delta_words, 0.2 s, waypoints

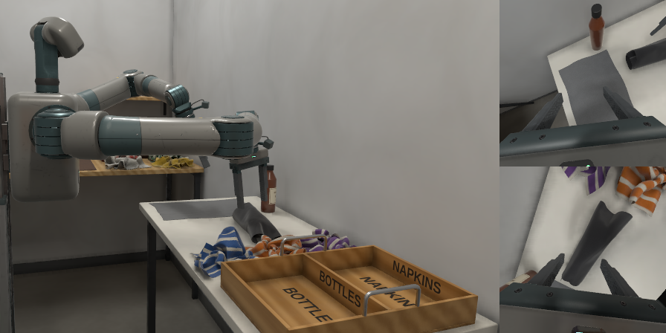R 23 355 1519, 12 99 7, -75 13 -65, 90. L -158 265 1773, 39 90 17, 17 11 -98, 100. Base. Camera 445, 1 16 99, 100 -4 0

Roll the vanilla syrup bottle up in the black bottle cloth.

R left 5 down 3 near 2 tipaway 1 cw 11 tipright 1 B500500500
